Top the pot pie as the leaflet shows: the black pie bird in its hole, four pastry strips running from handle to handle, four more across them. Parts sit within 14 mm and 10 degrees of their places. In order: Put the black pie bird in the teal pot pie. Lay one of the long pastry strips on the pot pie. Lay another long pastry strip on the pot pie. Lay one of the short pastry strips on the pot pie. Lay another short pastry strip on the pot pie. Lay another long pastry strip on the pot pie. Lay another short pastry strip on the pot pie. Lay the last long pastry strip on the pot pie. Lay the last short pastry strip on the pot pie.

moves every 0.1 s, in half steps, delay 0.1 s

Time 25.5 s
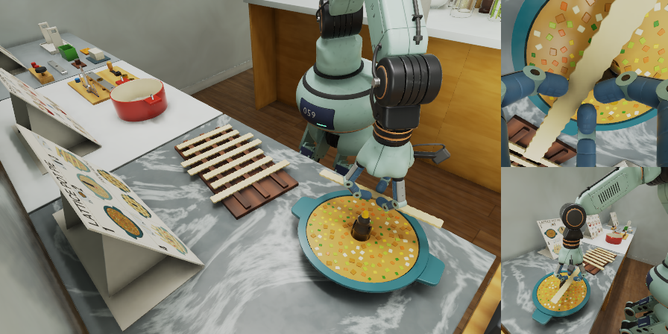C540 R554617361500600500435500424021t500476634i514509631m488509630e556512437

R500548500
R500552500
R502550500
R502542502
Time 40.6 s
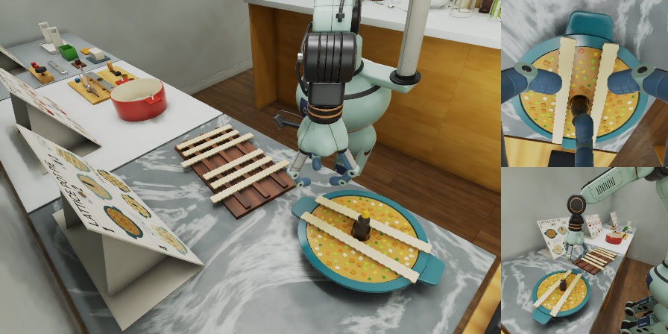C540 R526609373500600499592500540044t500470633i526515633m474515633e543504447

R422500592502568500500
R422500592502568502500
R423502590502566502500
R423506590500566500500
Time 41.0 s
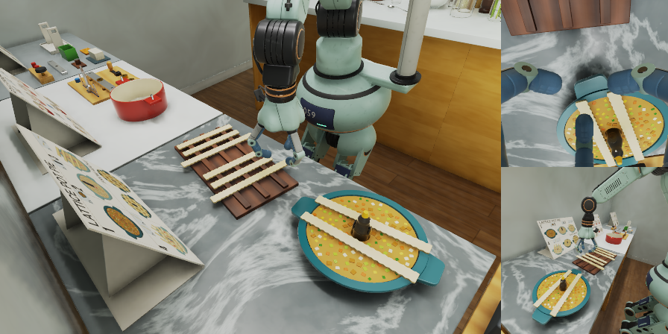C540 R508609393500600499599500489044t500470633i526515633m474515633e537497459

R423516590500568500500
R427528587502566502500
R432546582502566502500
R440564572502562500500
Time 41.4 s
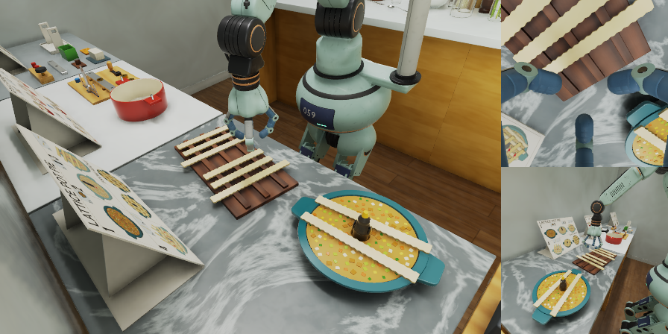C540 R492613413500600499581499442044t500470633i526515633m474515633e531495467

R453578554502546500500
R470584534502528502500
R485576519500512502500
R495560507
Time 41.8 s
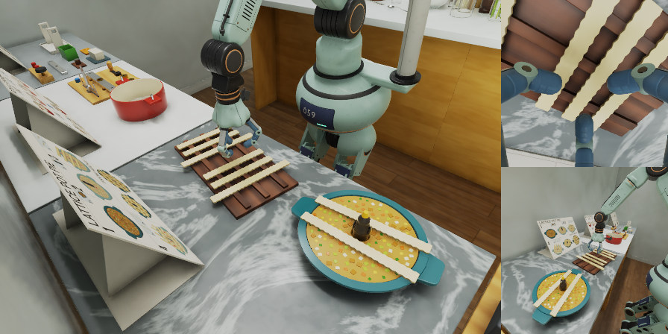C540 R481629425501600500556499417044t500470633i526515633m474515633e521501465

R498542502500500502500
R500526500
R502512500
hold
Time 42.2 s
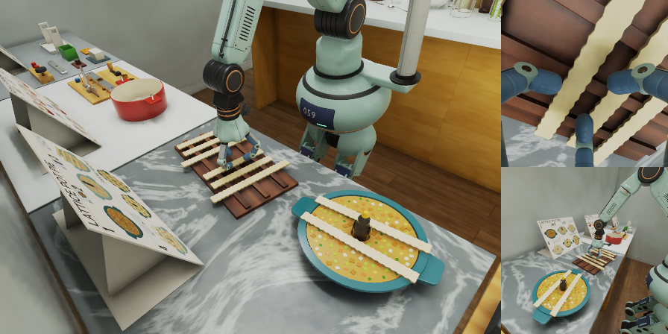C540 R480639426500600500554500416044t500470633i526515633m474515633e517506462

R500500500
hold
hold
R500506500
R500514502
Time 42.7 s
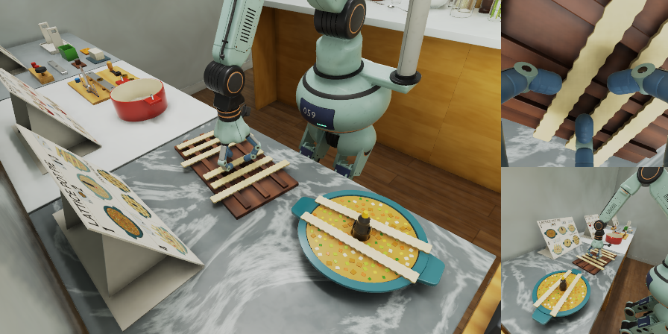C540 R480640426500600500555500416044t500470633i526515633m474515633e516507462

R500514502500498500500
R500512502
hold
hold
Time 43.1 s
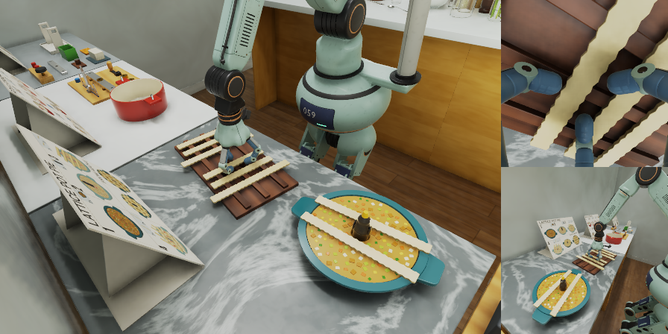C540 R480643427500600500555500417044t500470633i526515633m474515633e515508461

Rt500502500i495498500m505498500
hold
Rt500507500i496498500m505498500
Ri496497500m504497500
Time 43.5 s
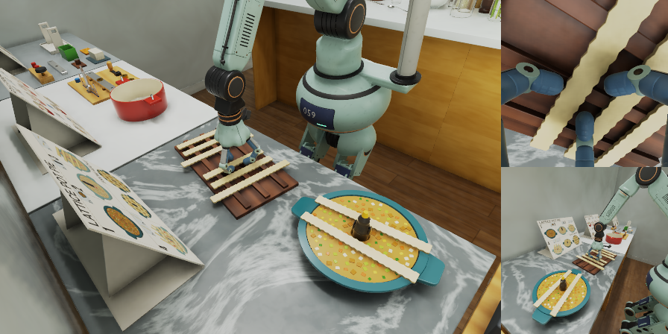C540 R480642427500600500555500417038t500472633i523513633m477514633e515508461

Ri496497500m504497500
Rt500503500i496497500m504497500
Rt500503500i495497500m505497500
Rt500498500i500500499m505497500
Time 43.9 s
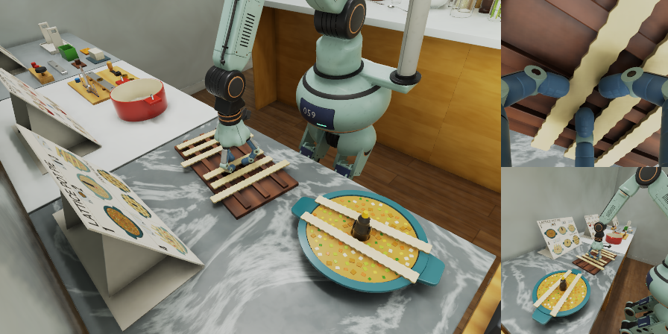C540 R480642427500600500555500417028t500477633i519511633m481511633e515508461

Rt500498499i501500499m505497499
Rt500501499i499499499m501499499
Rt500504498i496497498m502498497
Rt500507497i493496497m504497496
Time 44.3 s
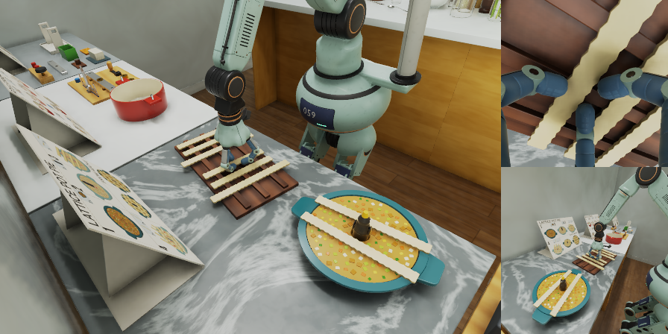C540 R480642427500600500555500417026t500476633i518511632m485510633e515508461

hold
Rm504496498
hold
hold
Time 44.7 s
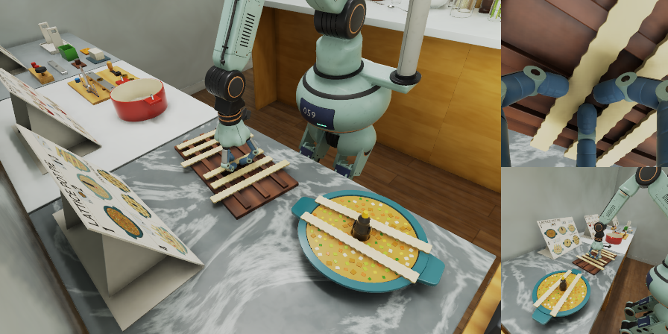C540 R480642427500600500555500417021t500476633i513510631m488510631e515508461

hold
R498492500
R500480500
R500462500
R504442497500502500500
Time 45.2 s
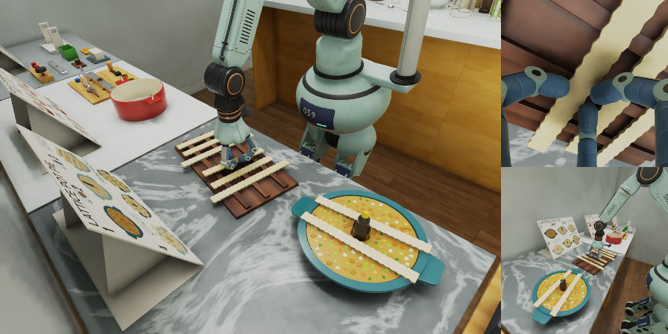C540 R480640427500600500555500417019t500477633i512508630m488510631e516507462

R511422492500508500500
R523410481500514500500
R544410465500528500500
R564420451500540500500
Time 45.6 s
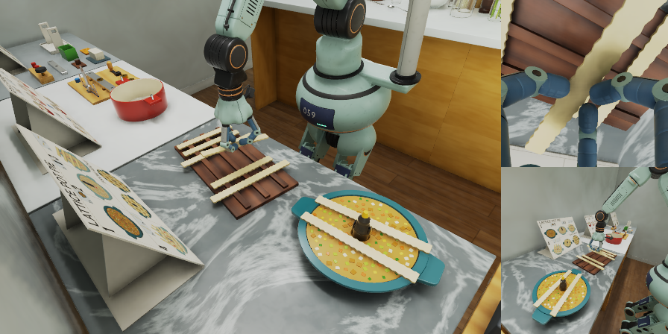C540 R484622424499600499548500412019t500477633i512507629m488511632e524498467

R580438440502546500500
R591456432502550498500
R596476429500550498500
R598488428500548498500
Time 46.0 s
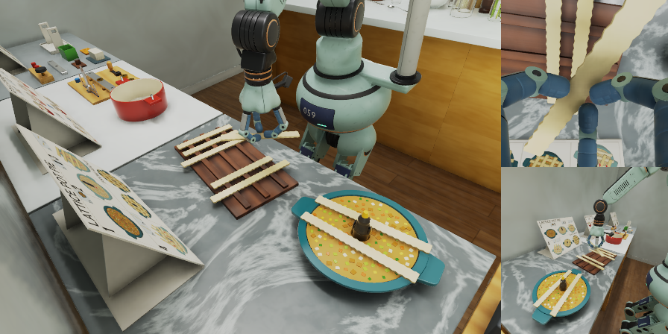C540 R502609411499600500515500401019t500477633i512507629m488511632e536492468

R602494426500550500500
R600500424498550500500t500504498m502495497
R600502424498548498500
R600504426500548498500
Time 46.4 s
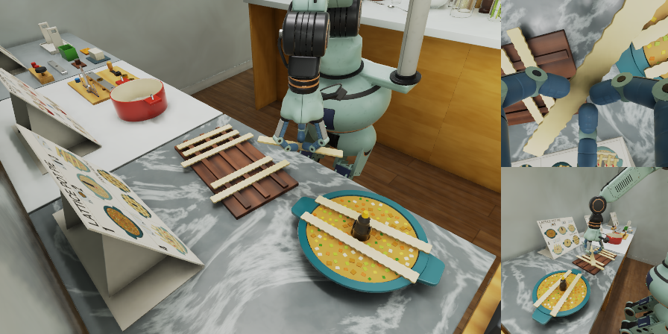C540 R522608396499600500482500402019t500477633i512507629m488511632e543493462

R600506426500550498500
R600508426498548498500
R593510431498540500500
R584516439498530500500
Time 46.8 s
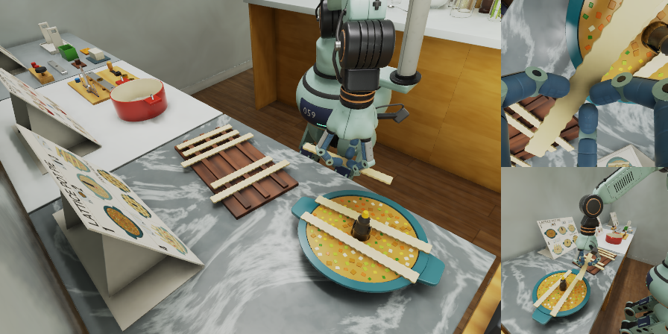C540 R546609378500600500444500417018t500477633i512507629m489511631e551498452

R568522450498518498500
R548526462500508498500
R526524479
R511520492
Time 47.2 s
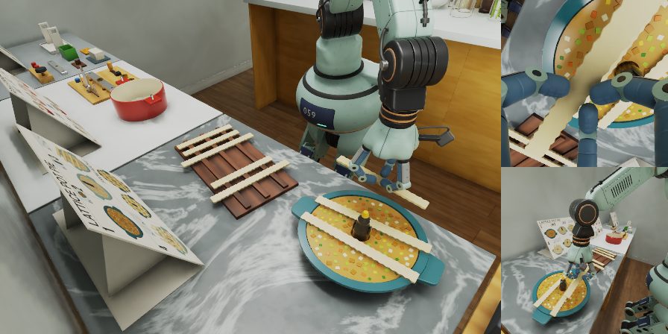C540 R559614369500600501435500424018t500477633i512507629m489511631e557505443

R502512500
hold
R500500500
hold
R500502500
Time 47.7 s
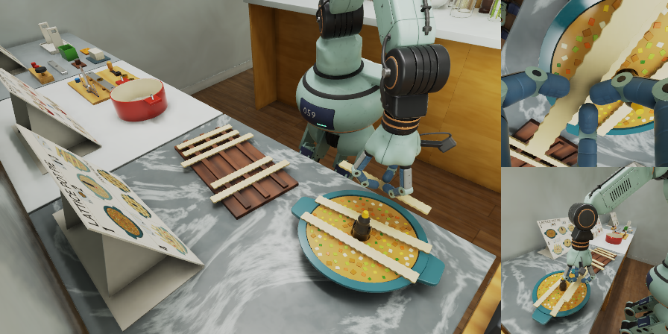C540 R560616368500600500435500424018t500477633i512507629m489511631e558507441

R500508502
R502518502498498500500
R504536501498496500500
R505548503500494500500
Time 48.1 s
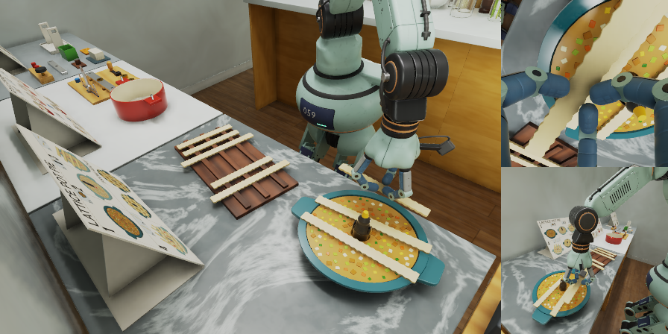C540 R560619368500600499436499423018t500477633i512507629m489511631e558507441

R503554504500492500500m500494498
R502550502500494500500
R500542502
R500532500
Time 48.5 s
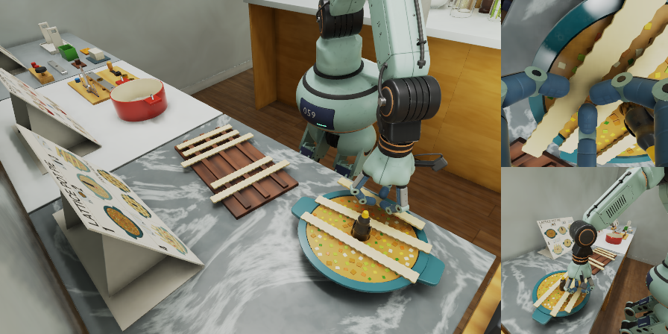C540 R561630369500600500439500421019t500477633i512507629m488510631e558512436

R500522500
R500512500
R500506500
Rt500503498m502496498
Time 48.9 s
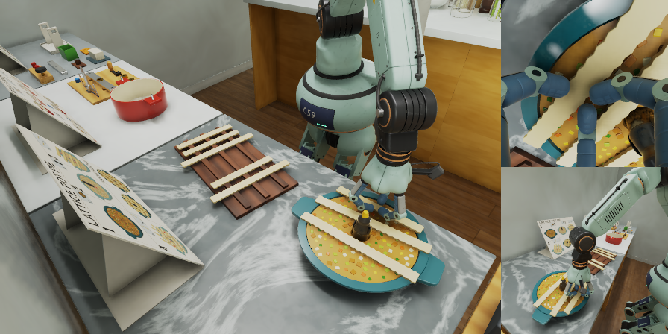C540 R561634369500600500439500421019t500477633i512507629m488510631e558515434

Rt500501499m501499499
Rt500499500i501501500m499501500
Rt500497500i503502500m497502500
Rt500494500i505503500m495503500
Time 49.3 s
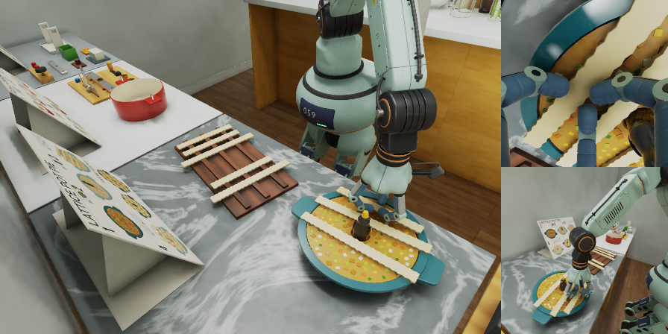C540 R561634369500600500439500421020t500477633i512507629m487510631e558515434

Rt500492500i512506502m488505501
Rt500495500i511506502
Ri509505503
Rm496501501
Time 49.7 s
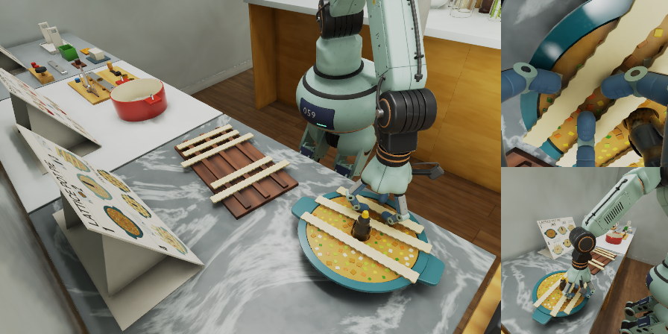C540 R561634369500600500439500421040t500469633i523513631m477515632e558515434

hold
Rt500501499i503502501
hold
Ri503502501
R500500500i501501501m499500500
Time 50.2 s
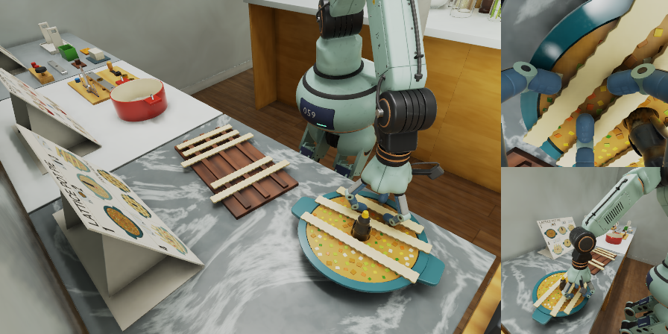C540 R561634369500600500439500421044t500470632i526515632m475515633e558515434

R500490500
R498474500i499499500
R496452503
R489434508
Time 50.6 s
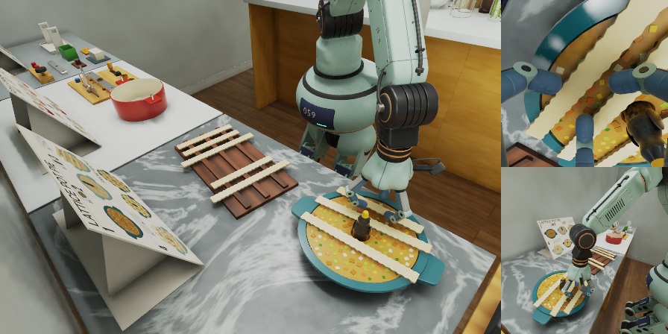C540 R561632369500600500439500421045t500470632i527516633m474515633e558513435

R468424522500498500500
R442422536500492500500
R422438549502478500500
R410458560502464500500
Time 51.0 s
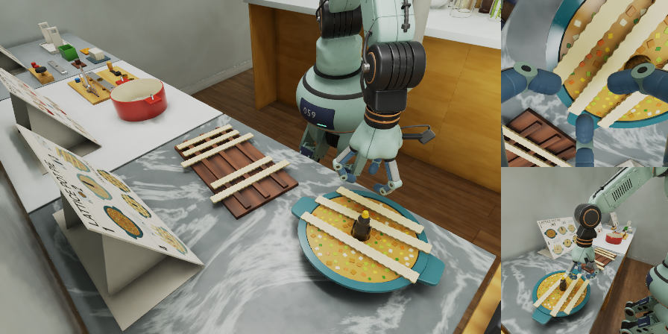C540 R552614375500600499443499418044t500470632i526515633m474515633e555504445

R402476563502454500500
R400484564502450500500
R400492564502450500500
R401500566500450500500
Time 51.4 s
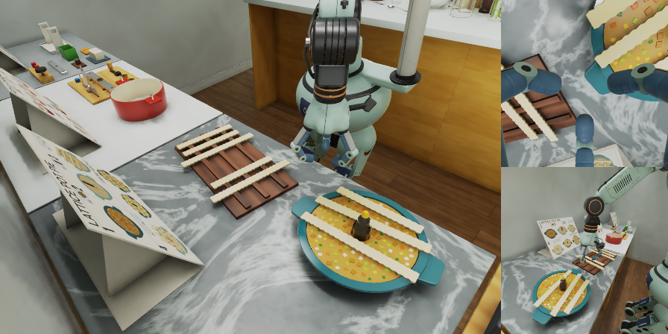C540 R531609389501600499475499403044t500470632i526515633m474515633e547496456

R401504566500448502500
R402508563502448502500
R402518563502448502500
R404530561500448500500
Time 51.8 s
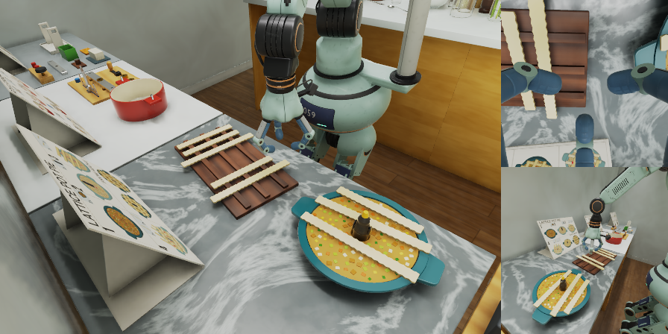C540 R509610403501600499513499401044t500470632i526515633m474515633e539493463

R411548558500450500500
R422566551500452502500
R442580538500462502500
R464584523500478502500
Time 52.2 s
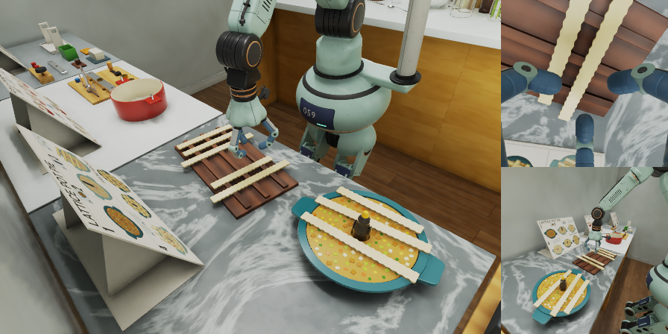C540 R490622415501600499548499412044t500470632i526515633m474515633e529497464

R482576512500490502500
R493560505500496502500
R498542502
R500526500
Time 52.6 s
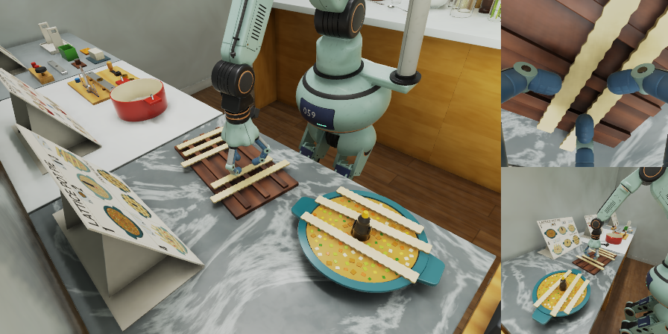C540 R486637417500600500555499416044t500470632i526515633m474515633e521506459

R500512500
hold
hold
R502506500
R502514500
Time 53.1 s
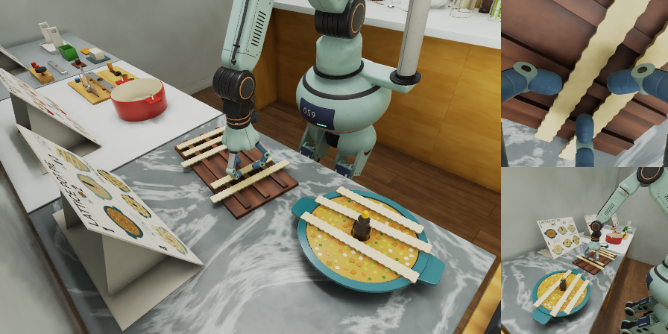C540 R486639417500600500555500416044t500470632i526515633m474515633e520508458

R502516500500498500500
R500512500
R500506500
hold
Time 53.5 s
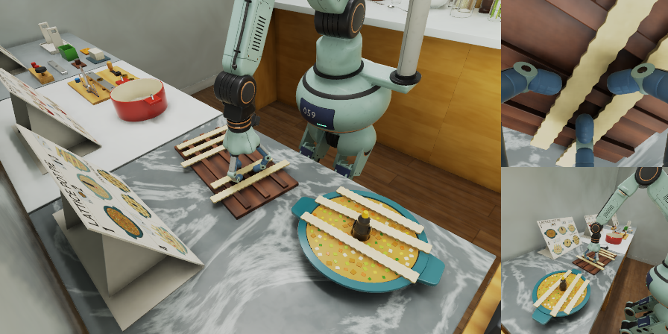C540 R487642417500600500555500417044t500470632i526515633m474515633e519509456

Rt500506501i495498500m504497500
hold
Rt500505500i495497500m504497500
Rt500504500i496497500m504498500
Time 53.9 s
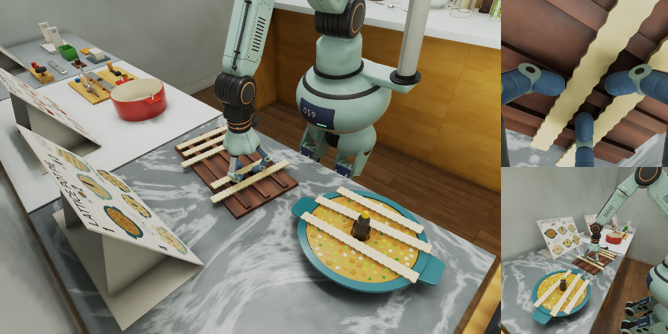C540 R487643417500600500555500417037t500474633i523514633m476514633e519509456

Ri496497500m505498500
Rt500503500i495497500m505498500
Rt500498500i499500500m504497500
Rm504497499
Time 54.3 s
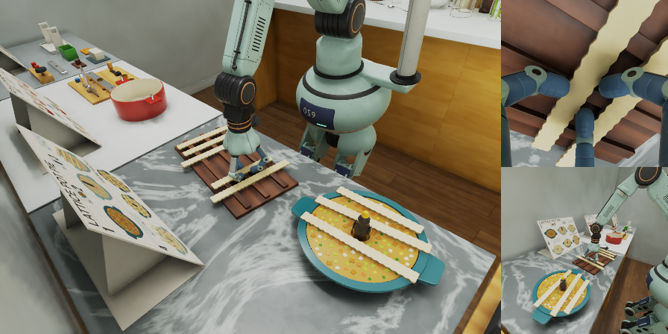C540 R487643417500600500555500417029t500477633i519511633m481512633e519509456

Rm504497499
Rt500502499i497498499m501499499
Rt500505498i494496497m503498498
Rt500506497i493495496m504498497
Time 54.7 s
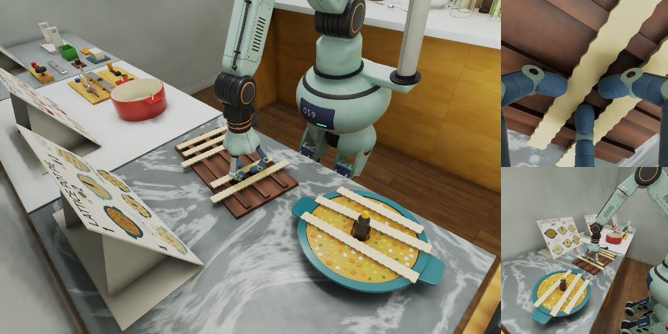C540 R487643417500600500555500417027t500475633i518511633m485509632e519509456

Rt500506497m504496497
hold
Rm502497498
Ri499497499
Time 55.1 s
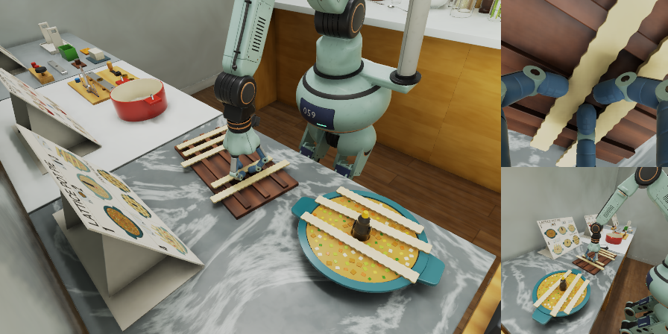C540 R487643417500600500555500417022t500476633i513510631m487510631e519509456

hold
hold
R500492500
R500482500
R500464498
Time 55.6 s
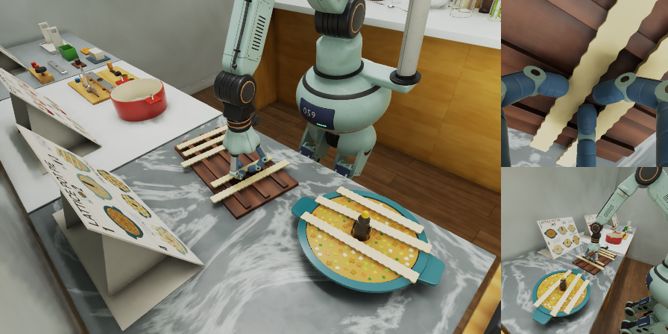C540 R487641417500600500555500417021t500476633i513510631m487510631e519509457

R502448498
R506428491500506500500
R512414479502514500500
R524410457502528500500
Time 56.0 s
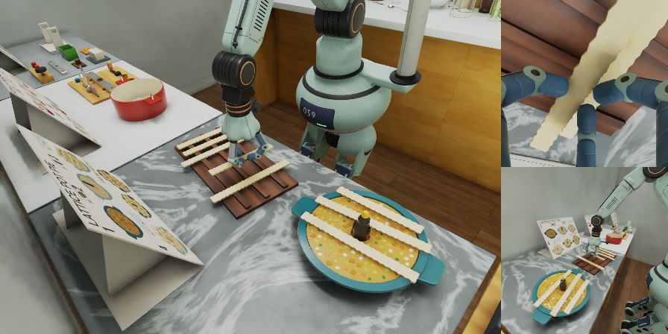C540 R488628416500600499552500415021t500476633i513510631m487510631e523503461

R537418436500540500500
R547436418500546500500
R553454406500550500500
R557472402500550500500
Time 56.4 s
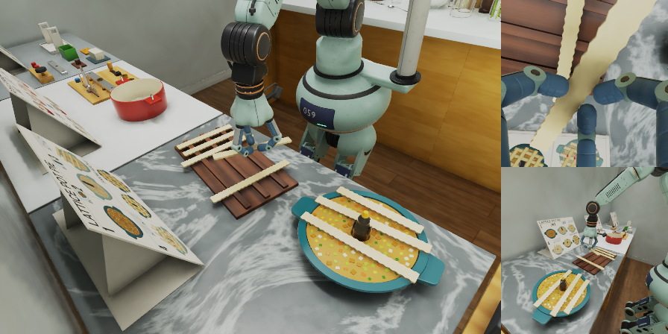C540 R497612401499600500525500403021t500476633i513510631m487510630e532497462

R560484397500550498500
R560494397500550498500
R562500397498550500500
R562502397498550500500
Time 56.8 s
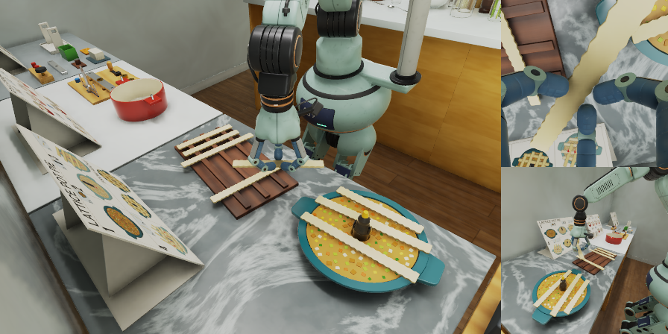C540 R508609382500600501491501400021t500476633i513510631m487510630e536503451

R560502397498550500500
R558504397498550500500
R558508399498548500500
R556512408498540500500
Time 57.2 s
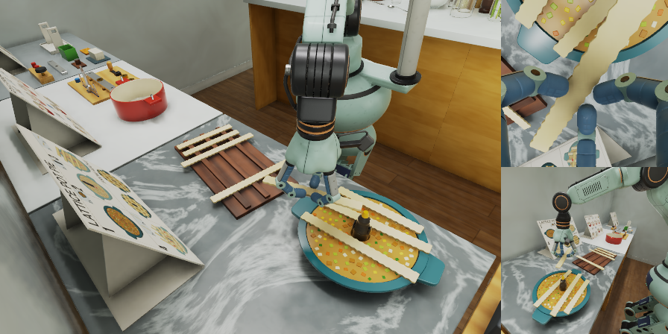C540 R523609356500600500451500413021t500476633i513510631m487510630e542516437

R549516417498530500500
R538522434498518500500
R528526452
R515524473
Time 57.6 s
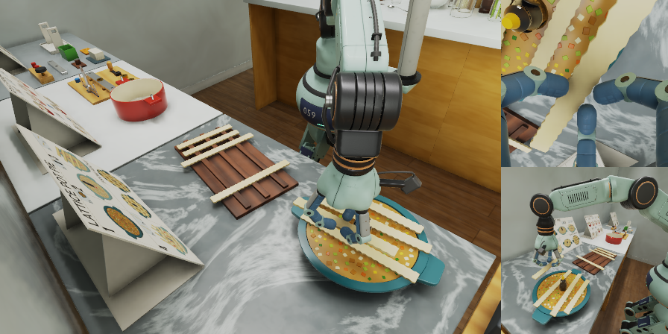C540 R533613340500600500435500424021t500476633i513510631m487510630e547534425

R506518489
R502510498
Ri498496498
hold
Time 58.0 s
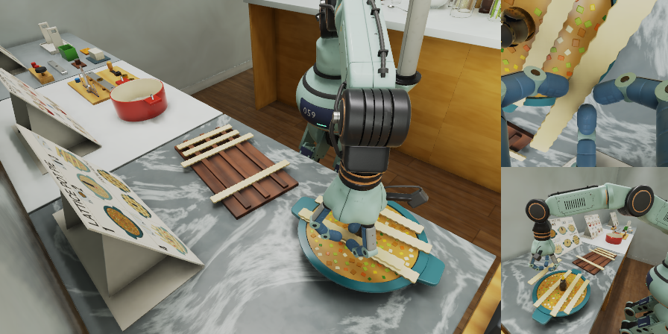C540 R534616337500600500435500424021t500476633i513510631m487510630e548541422

hold
R498508498
R498518498
R498536500
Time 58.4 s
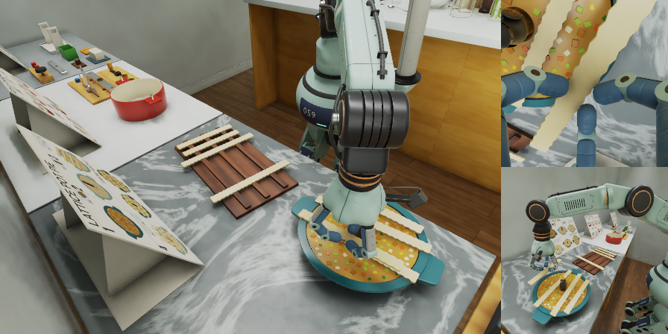C540 R534617337500600500435500424021t500476633i513510631m487510630e548541422

R500550500
R500554500
R500550500
R500542500
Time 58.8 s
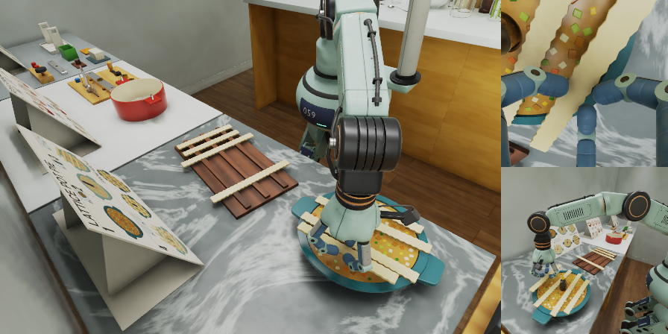C540 R534628337500600500435500424021t500476633i513510631m487510630e548545421

R500534500
R500522500
R500512502
R500504500
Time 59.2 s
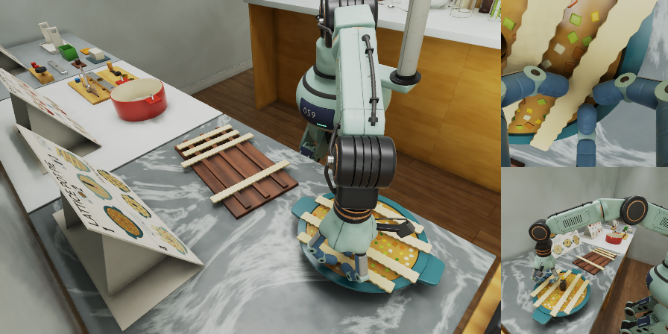C540 R534634337500600500435500424021t500476633i512510630m487510630e548548420

Ri499497499
Rt500503498i502499500m498499500
R500502500t500497501i509502502m491502502
Rt500494500i513505502m487505502
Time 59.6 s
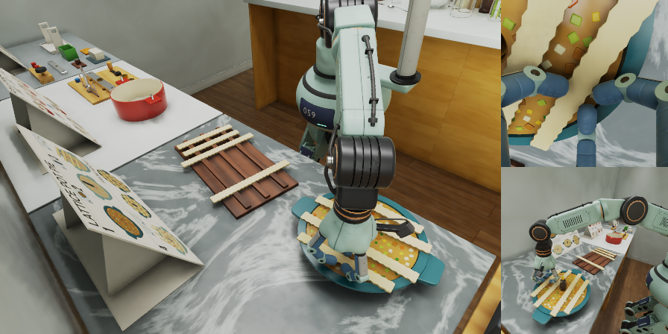C540 R534634337500600500435500424022t500476633i513510631m487510630e548549420

Rt500493500i513505502m487505502
Rt500495500i508504501m492504501
Rt500498500i503502500m497502500
hold
